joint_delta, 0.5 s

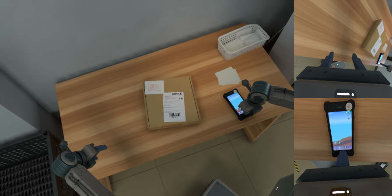R joints -20 48 116 44 -88 41, 340 -445 789, -1 -1 -100, -38 -93 1, 0. L joints 40 4 65 36 -103 -3, 709 173 887, 2 -52 -85, -16 -84 51, 60. Torso joints 791. Camera 312 163 1904, 36 -28 -89, -74 -67 -9

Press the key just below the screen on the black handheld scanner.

R500488494489501492500
